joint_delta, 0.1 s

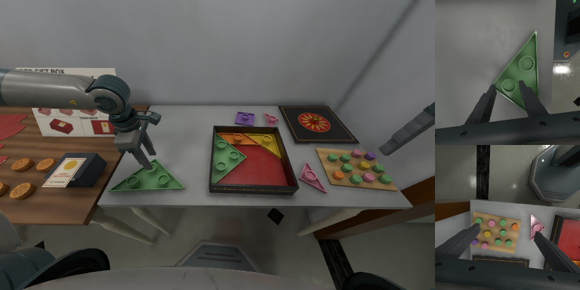R joints 158 80 -132 122 -68 106 -139, 392 -472 1011, 0 0 -100, 0 100 0, 128. L joints 114 58 -113 137 -83 79 -6, 424 274 856, 0 0 -100, -99 -15 0, 53. Torso joints 568. Base. Camera 131 6 1291, 66 5 -75, 7 -100 0

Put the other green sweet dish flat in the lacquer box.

R500499500500500500500500 L489509488503478496478500 B500500500
